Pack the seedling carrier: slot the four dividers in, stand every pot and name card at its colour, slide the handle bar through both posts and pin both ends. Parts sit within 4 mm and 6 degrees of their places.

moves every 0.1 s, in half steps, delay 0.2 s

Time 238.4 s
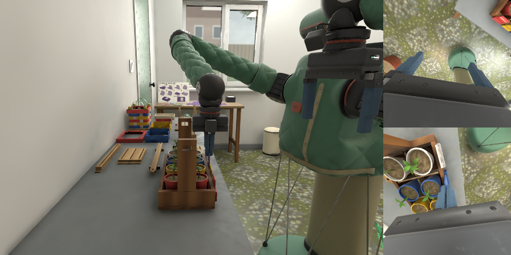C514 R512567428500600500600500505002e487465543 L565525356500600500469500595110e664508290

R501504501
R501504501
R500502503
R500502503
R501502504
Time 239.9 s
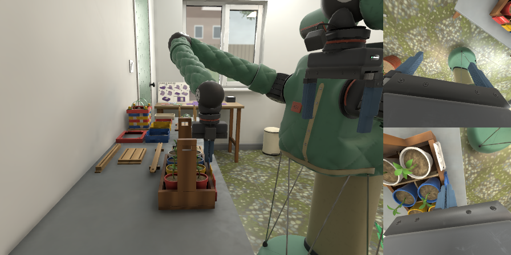C514 R512573428500600500600500505002e485468541 L565525356500600500469500595110e664508290

R503500503500500500507
R501498501
hold
hold
hold
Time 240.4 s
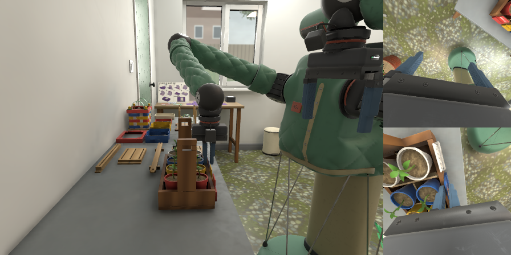C514 R512575428500600500600500505007e485469541 L565525356500600500469500595110e664508290

hold
hold
R500474503e504488496
R501448507500500500503
R502422527
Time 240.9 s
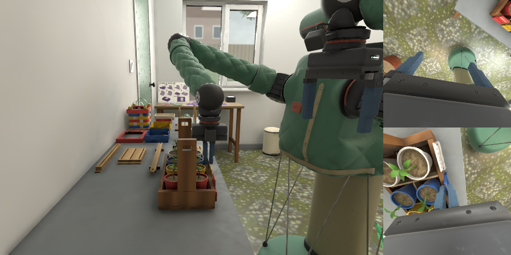C514 R512574428500600500600500505007e485469541 L565525356500600500469500595110e664508290

R502418552500500500508
R499422578
R498436593e523480602
R492452605e526490607
R482464609500500500508e527502614
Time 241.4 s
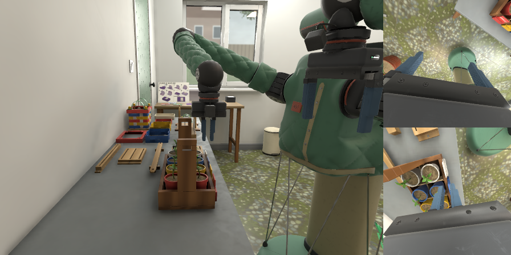C514 R512556440500600500600500505015e489461555 L565525356500600500469500595110e664508290

R467482608e525520612
R452496602500500500503e522532606
R441508599e522540597
R435516594e522544589
R431524589e522544578
